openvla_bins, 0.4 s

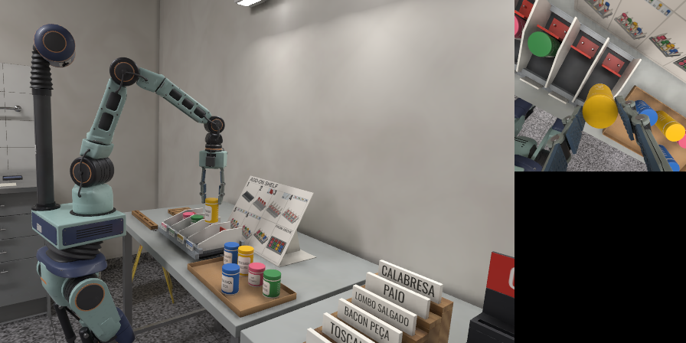R -174 102 1338, -5 99 14, 99 6 -13, 51. Base. Camera 1382, 5 -99 -14

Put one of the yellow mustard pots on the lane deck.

104 132 184 128 146 131 91 128 128 128
